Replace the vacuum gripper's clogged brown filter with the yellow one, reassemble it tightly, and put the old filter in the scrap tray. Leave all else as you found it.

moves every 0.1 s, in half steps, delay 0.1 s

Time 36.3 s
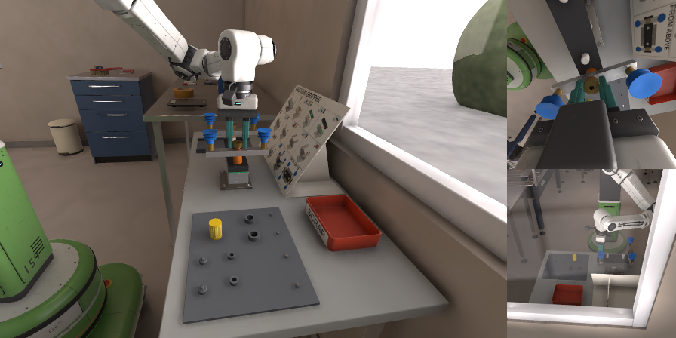C527 R492560405500600500600500505029e445514472

hold
hold
hold
R500500500500508500500
R500498500500544500500
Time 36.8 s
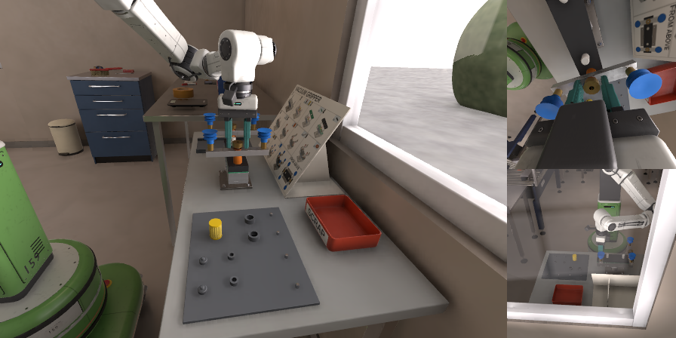C527 R492560405500600499600500503036e445514472

R500498500500584500500e529448525
R500500500500604500500
R498500500500608500500
R498498500500608500500e535438520
R500498500500606500500
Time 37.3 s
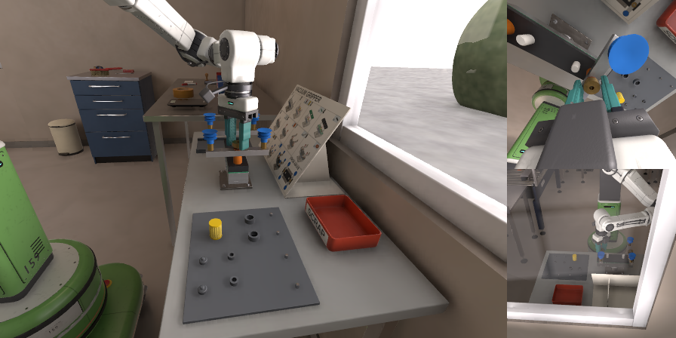C527 R492560405500600500566500425036e453499478

R500500500500606500500
R500500500500608500500
R500498500500608500500e534442503
R500498500500608502500
R500500500500608502500
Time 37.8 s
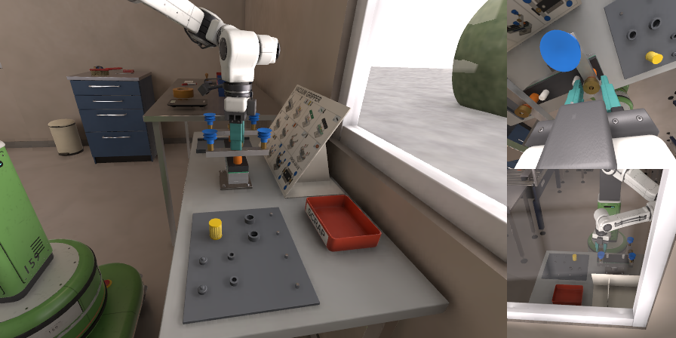C527 R492560405500600500474500403036e462484480

R500500500500606500500e529450496
R500498500500606500500
R500498498500608500500
R500500500500608500500e526452491
R500500500500608500500
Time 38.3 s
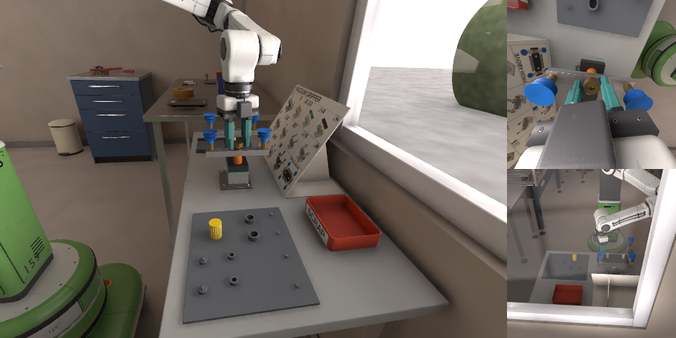C527 R492560405500600500405500468036e470472478

R500498500500608500500e514474493
R500498500500608500500e505490497
R500500500500606500500e500498500
R500500500500606500500e502496498
R500500500500608500500e500500498
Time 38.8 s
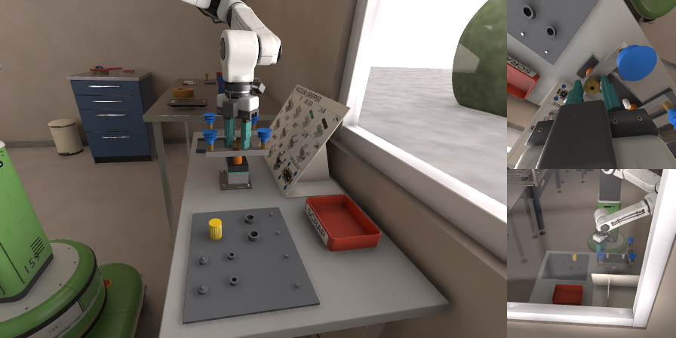C527 R492560405500600500420500560036e472468477

R498498500500608500500e498502500
R500498500500608500500e493508505
R500500500500608500500e500498500
R500500500500608500500e498504500
R500498500500608500500e502494498
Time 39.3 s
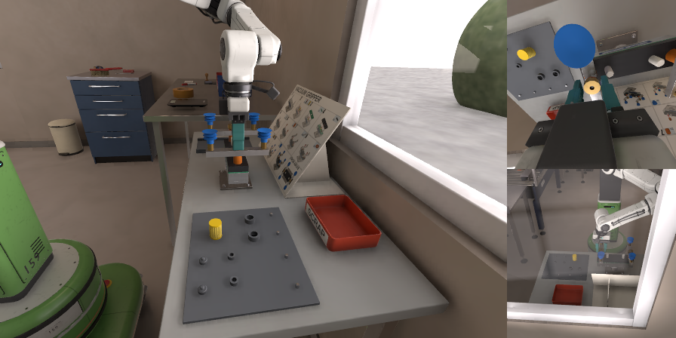C527 R492560405500600500507500600036e471468477

R500500500500608500500e500500500
R500498500500600500500e502494498
R498500500500564500500
hold
hold
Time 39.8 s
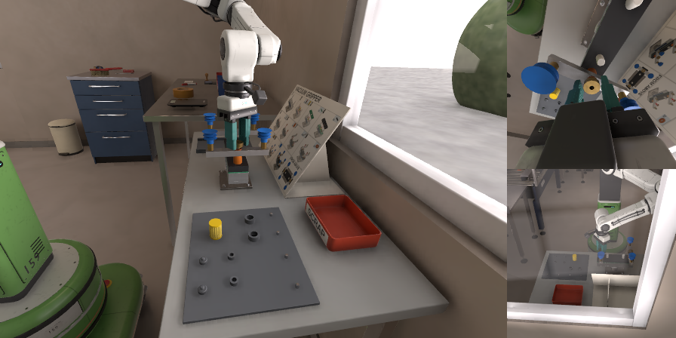C527 R492560405500600500568500574036e472467477

R500498500500500500464
hold
hold
hold
hold
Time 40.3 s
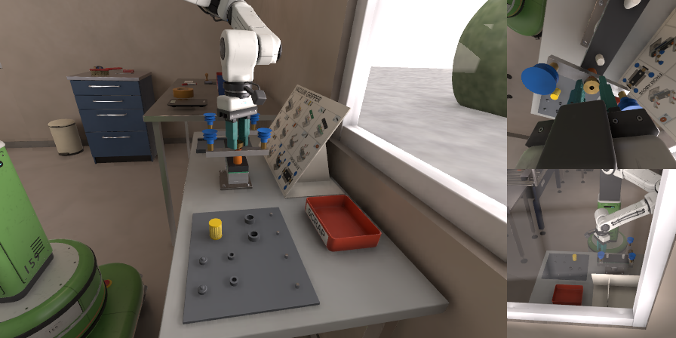C527 R492560405500600500568500573029e472466477

hold
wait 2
R500500500500456500500
R500500500500412500500
R500500500500394500500
R500500500500392500500
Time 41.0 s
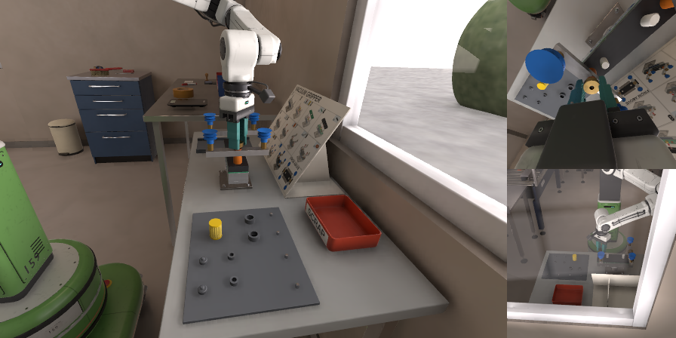C527 R492560405500600500524500597029e469472479

R498500500500392500500
R498500500500392500500
R498500500500392500500
R498500498500392500500
R500500498500392500500
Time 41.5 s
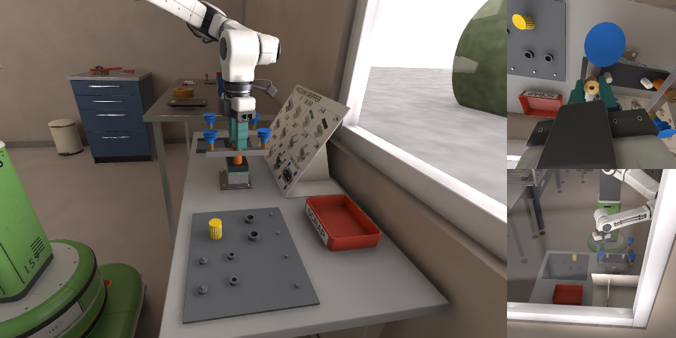C527 R492560405500600501433500574029e461486480

R500500498500392500500
R500500500500392500500
R500500500500392500500
R500500498500392498500
R500500498500392498500
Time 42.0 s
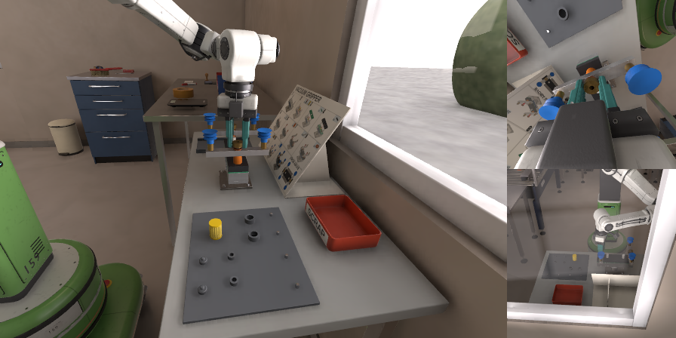C527 R492560405500600501401500485029e453501477

R500500498498392500500
R500500498498394498500e473542484
R500500498500394498500e485522493
R500500498500392500500e494508499
R500500498500392498500e500498502
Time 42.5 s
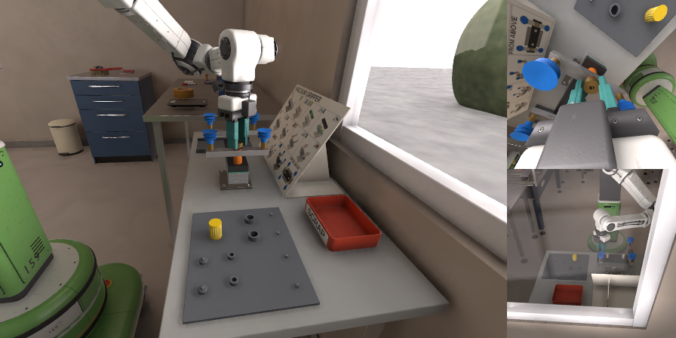C527 R492560405499600500457500410029e448510474

R500500500500392498500e502496502
R500500500500392500500e498502500
R500500500500392500500e498504500
R500500500500392498500e500498502
R500500500500392498500e502496502
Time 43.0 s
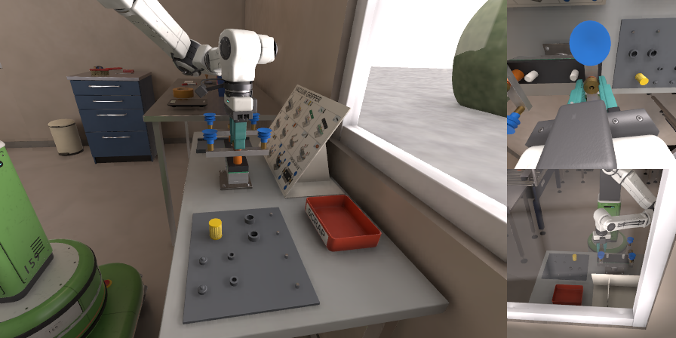C527 R492560405500600500552500414029e447510474

R500500500500392500500e498502500
R500500500500392500500e498504498
R500500500500392500500e500500500
R500500500500400500510e493512494
R500500500500436500507
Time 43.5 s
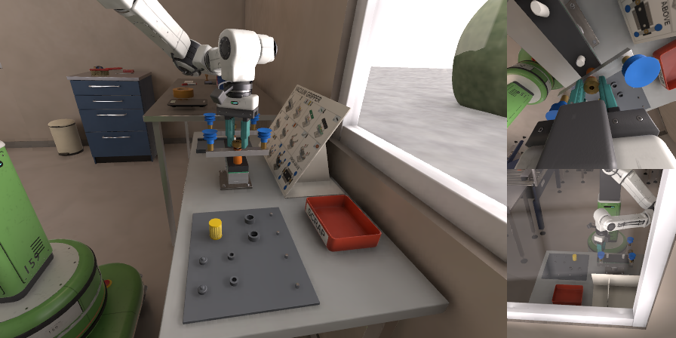C527 R492560405500600500600500493029e447511474

hold
R500500500500496500500
R500500500500508500500
R500500498500544500500
R500500498500584500500e528450522
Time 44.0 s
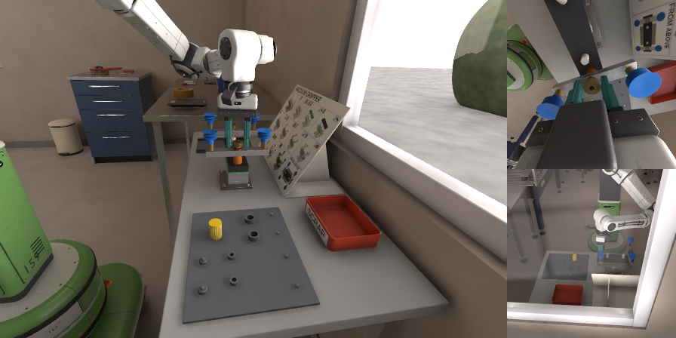C527 R492560405500600500600500492036e447511474

R500498500500604500500
R500498502500608500500
R498500500500606500500e533440517
R498500500500606500500
R500498500500608500500
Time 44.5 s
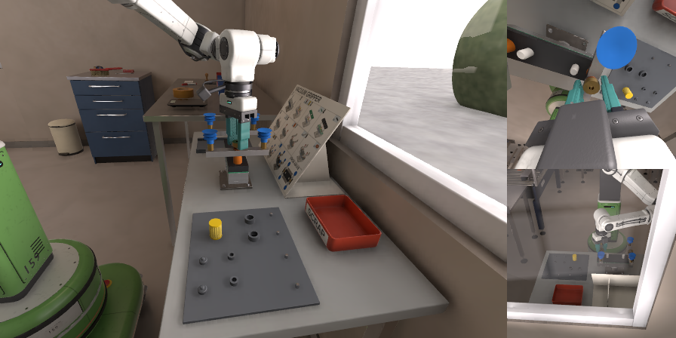C527 R492560405500600500550500414036e456495479

R500498500500608502500e533444507
R500500500500608500500
R500500500500608500500
R500498500500606500500e529446500
R500498500500606502500
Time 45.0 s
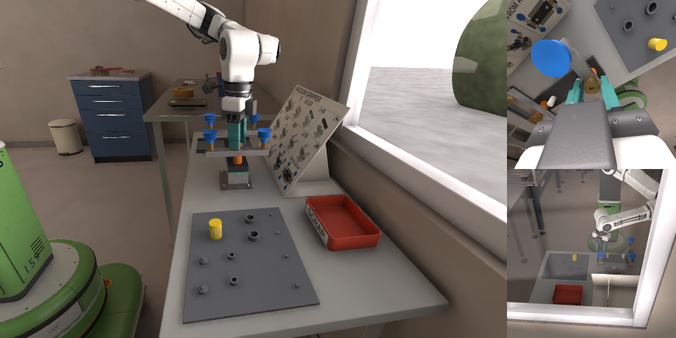C527 R492560405500600500456500410036e464481480

R500500500500608502500
R500500500500608500500e528450492
R500498500500608500500
R498498500500608500500
R500500500500608500500e509482498
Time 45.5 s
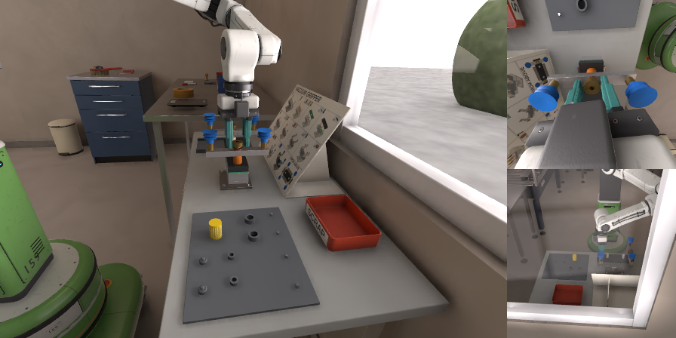C527 R492560405500600500401500487036e471468477

R498500500500608500500e505492497
R500498500500606500500e498504500
R500498500500600500500
R500500500500564500500e502494500
hold
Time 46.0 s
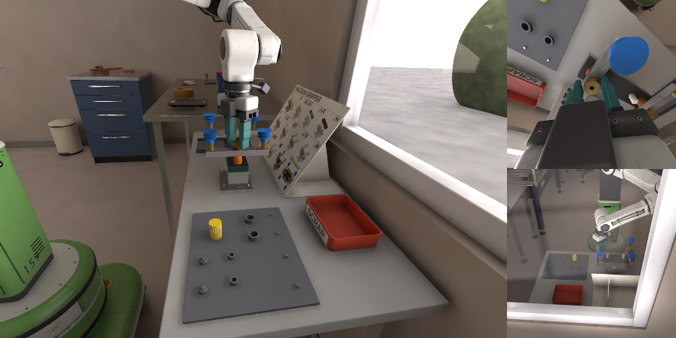C527 R492560405500600500425500566036e472466477

R498500498500504500500
R500498500500500500464
hold
hold
hold
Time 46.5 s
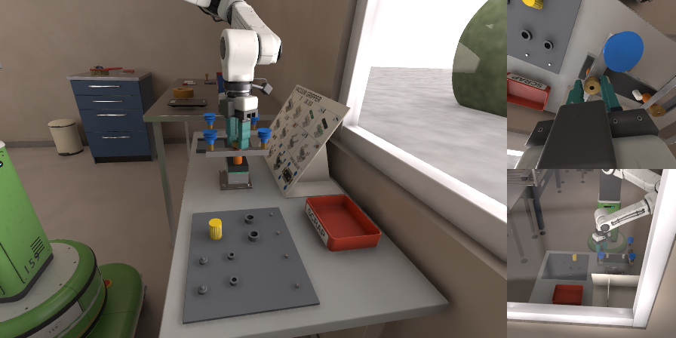C527 R492560405500600500426500568029e472467477

hold
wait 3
R500500500500456500500
R500500500500412500500
R500500500500394500500
R500500500500394500500
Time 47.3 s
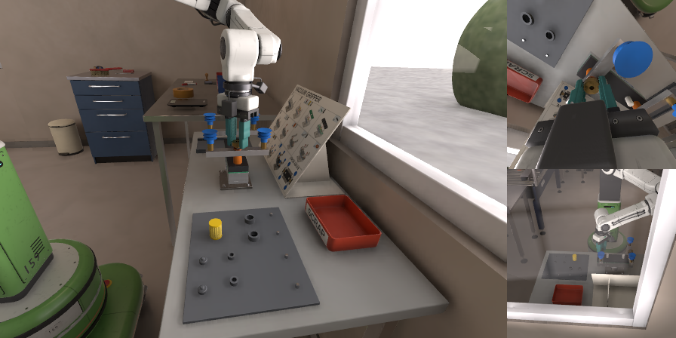C527 R492560405500600500406500533028e468473479

R500500500500392500500e474544509
R500500498500392500500
R500500498500392500500
R500500500500392500500
R500500500500392500500e469550499
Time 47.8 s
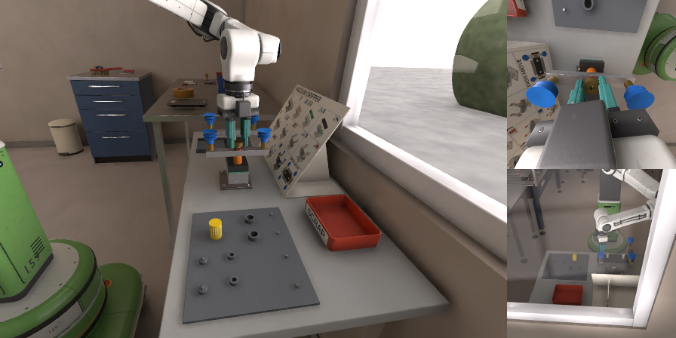C527 R492560405499600500420500440028e461486480

R500500500500392498500
R500498500500392498500
R500498500500392500500e469554491
R500498500500392500500
R500498500500392498500
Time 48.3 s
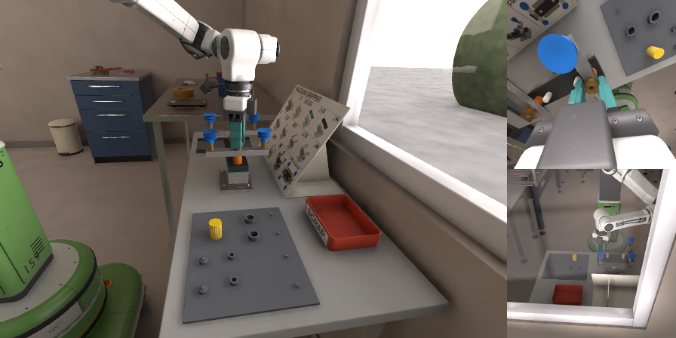C527 R492560405499600500505500400028e453500477

R500496500500392498500
R500496500500392500500e479538485
R500496500500394500500e493514494
R500496500500394500500e500502500
R500494500500392500500e502496502
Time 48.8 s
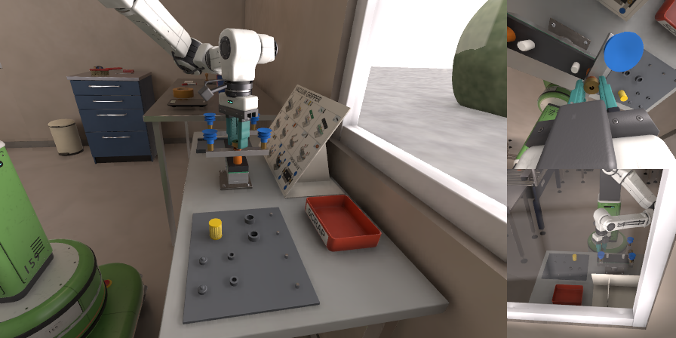C527 R492560405500600500586500448028e448509474

R500494500500398498500e495508497
R498496498500436498500
R498500498500476500500
hold
hold
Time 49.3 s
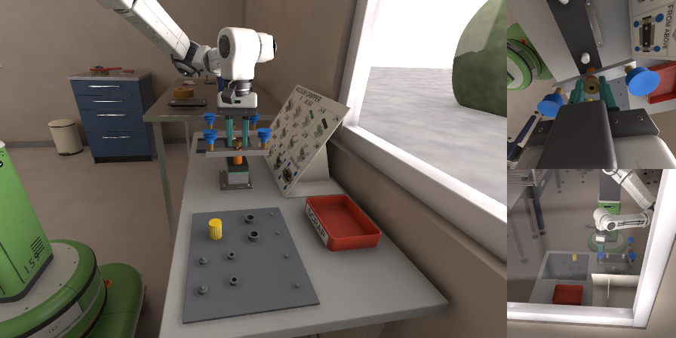C527 R492559405500600500600500505028e447511473

hold
R500494500500516500500
R500490500500532500500
R500484500500546500500
R500478500500552500500e523460515
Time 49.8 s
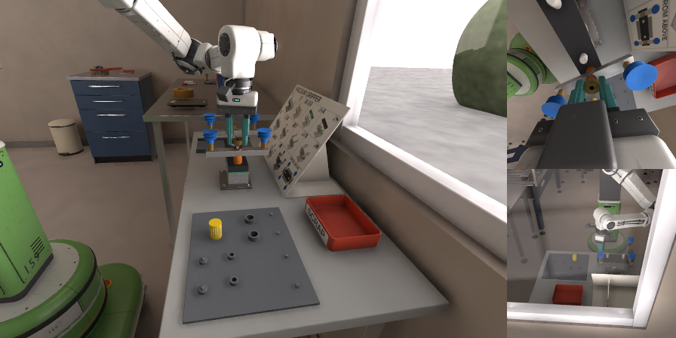C527 R492557405500600500599500484028e449508475

R501460494500546500500e532456513
R504446482500538500500e551442509
R510446453500546500500e585432488
R519456422500558502500e607444460
R524474401500566502500e611468434
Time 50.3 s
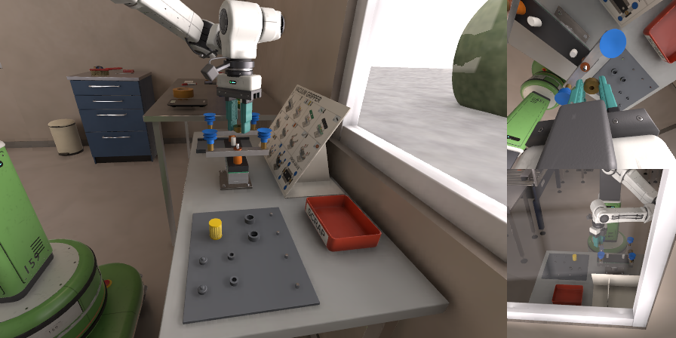C527 R494546396500600500582500443028e467493473

R525490395500570500500e603482420
R525498395498570500500e593484412
R525504395498570500500
R525512395498570500500
R525520397500570498500
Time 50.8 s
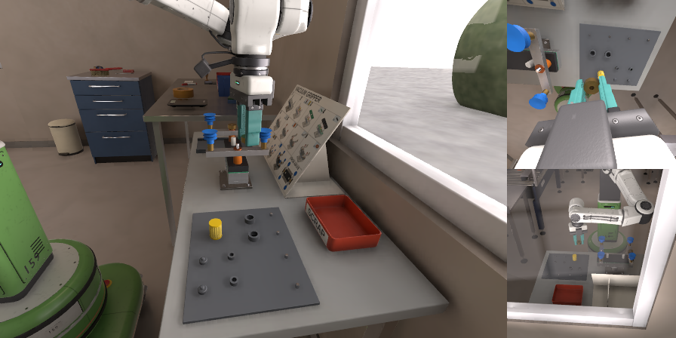C527 R501546368499600500531500405028e491489450

R523538405500568498500
R521556414498568500500
R517574430498570500500
R512588445500570500500
R508600465500570500500
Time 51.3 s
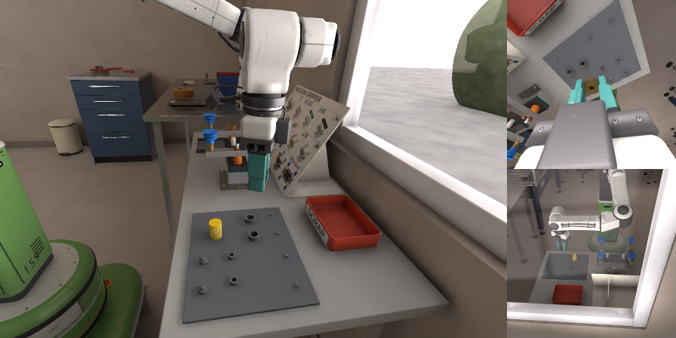C527 R506562347499600501468500405028e499493428

R506606481498568500500
R503610495498558500500
R500606500498544498500e486536481
R500592502500526498500e487530483
R500572502500512500500e487528485
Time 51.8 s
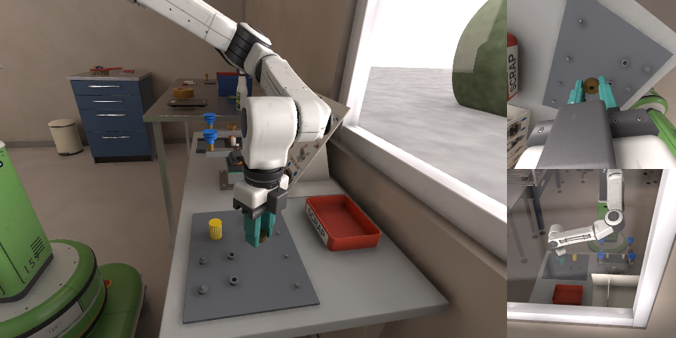C527 R507589344500600500429500429028e496503421

R500550502
R500530502
hold
R500504500
R500500500
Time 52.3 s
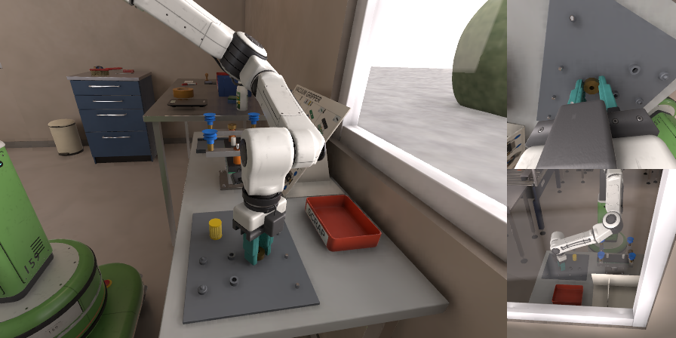C527 R507597344499600500428500430028e494506420

hold
hold
R500500500500500500512
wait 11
R500498502
hold
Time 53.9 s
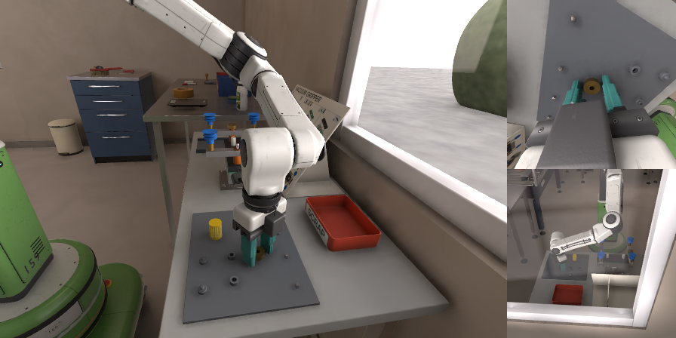C527 R507597344499600500428500430040e494506420

hold
hold
R500482500
R500462498500502498500
R500434498500512498500
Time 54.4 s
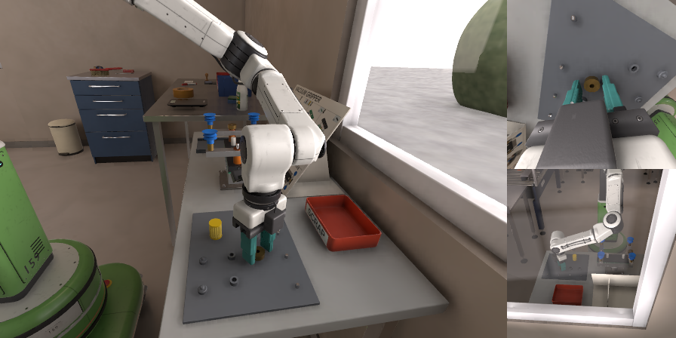C527 R507593345500600500428500431040e495505421

R498418500500522500500
R500440502500518500500e507482516
R500478500e487520512
Re474546507
Re470548506
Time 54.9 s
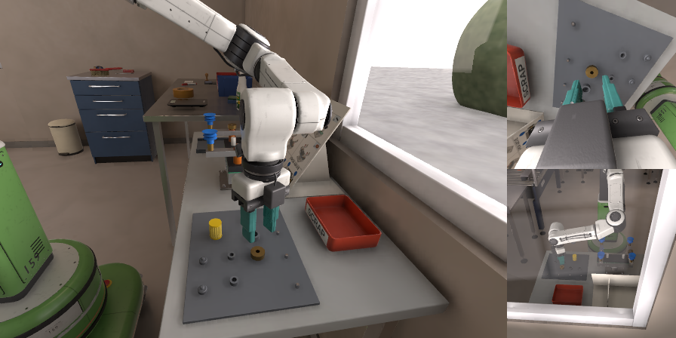C527 R507581344500600500421500439040e495504424

R498492500500504500500e472540504
R500454502500522500500e496502509
R499414506500542500500e522460513
R497392514500552500500e532436521
R494392525500556500500
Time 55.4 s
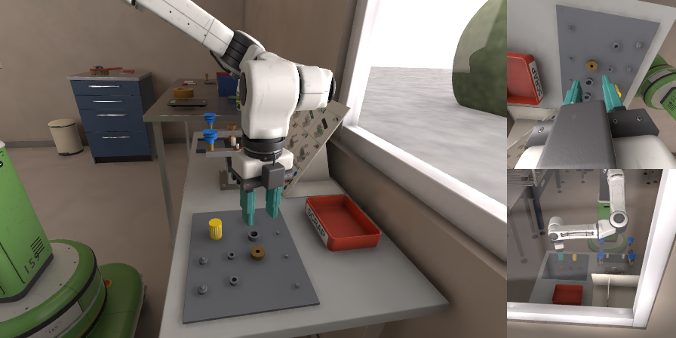C527 R507566346500600500408500461040e495502428

R490402545502556500500
R486412564502554500500
R482430582500554502500
R479450594500556502500e474448592
R477472604502556500500
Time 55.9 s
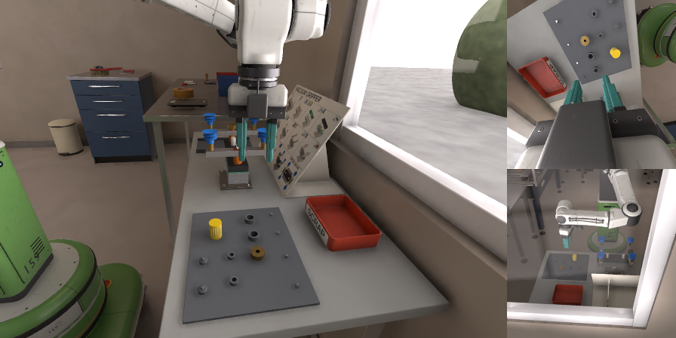C527 R503546364500600499401500511040e494487446

R476484607502554500500
R474494611502554502500
R476498609500556502500e419480599
R476500609500556500500e410480593
R476500609500554500500
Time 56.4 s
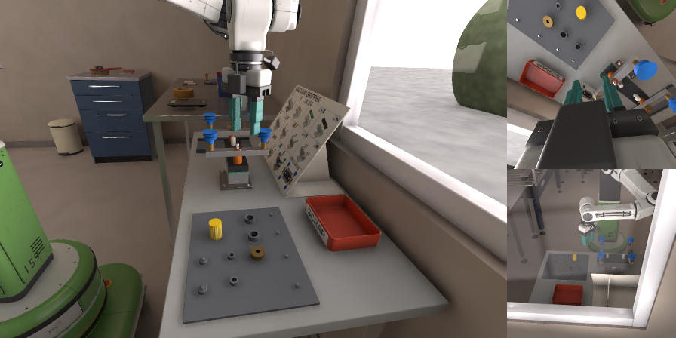C527 R496544392500600499418501558040e475479472

R476500609502554500500
R476500609502556500500
R476498609502556500500e388474563
R476498611500554500500e376494551
R476500609500550502500e370512541
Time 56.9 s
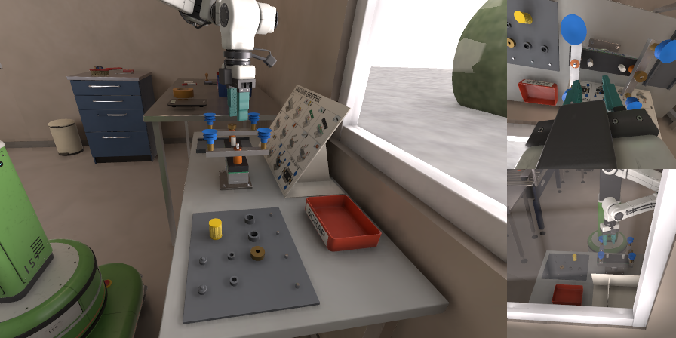C527 R490544421500600500456500590040e446472490

R476502607500546500500e375508530
R477508604500532500500e387506518
R479516596502520500500
R486526564
R493530531
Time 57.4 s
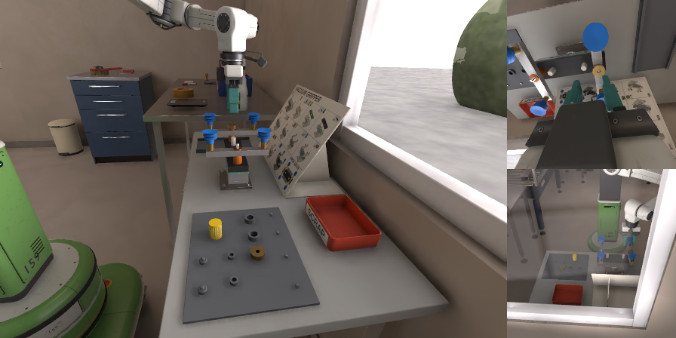C527 R484547446500600500480500598040e420473495

R498522510
hold
hold
hold
R500508500
R500522498
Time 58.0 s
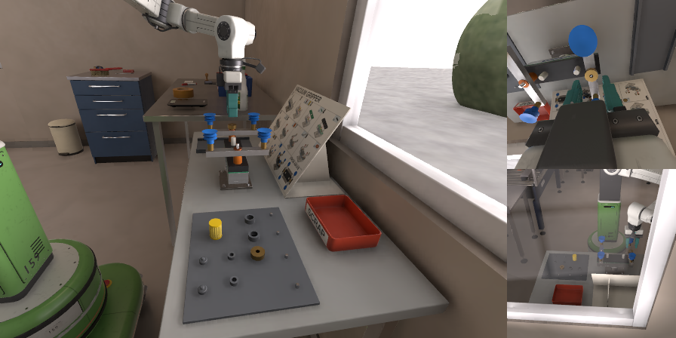C527 R484550447500600500480500598040e419475494

R500538498
R500548500
R498542500
R500528500
R500514500
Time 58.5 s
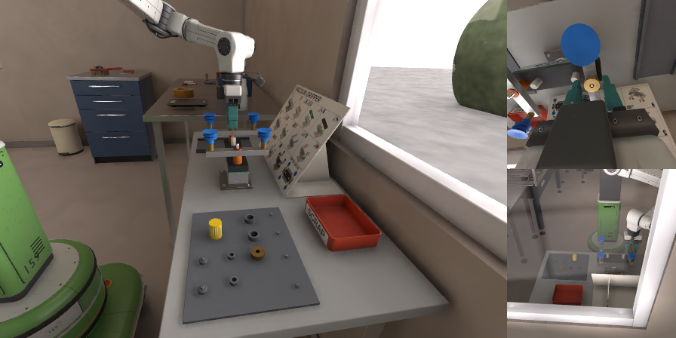C527 R484560447500600500480500598040e419481493

hold
hold
R500498500500502500460
hold
R500500500500500500500
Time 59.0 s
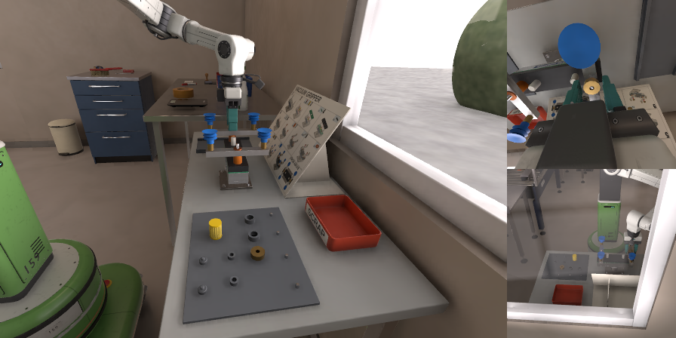C527 R484561447500600500481500598040e419481493

hold
hold
hold
hold
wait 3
R500498500500456500500
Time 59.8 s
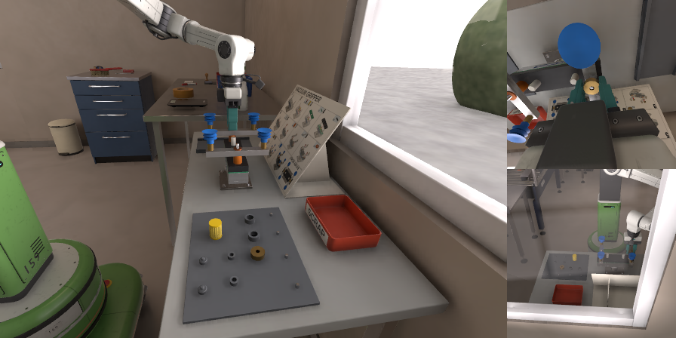C527 R484561447500600500481500598029e419481493

R500498500500410500500
R500498500500390500500
R500498500500390500500
R500498500500390500500
R500498500500388500500
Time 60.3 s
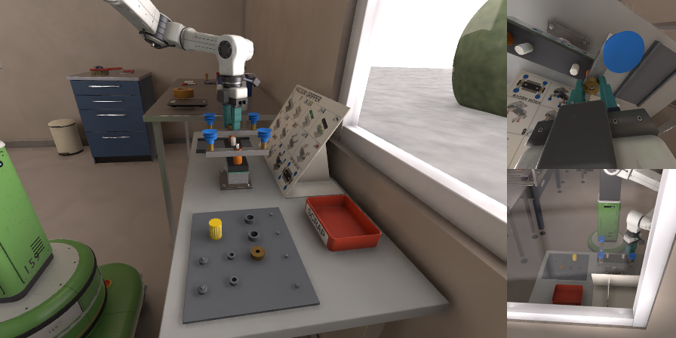C527 R484561447500600500416500554029e414493489

R500498500500388500500
R500498500500390500500
R500498500500390500500e481562465
R498498500500388500500
R498498500500388500500e489536477
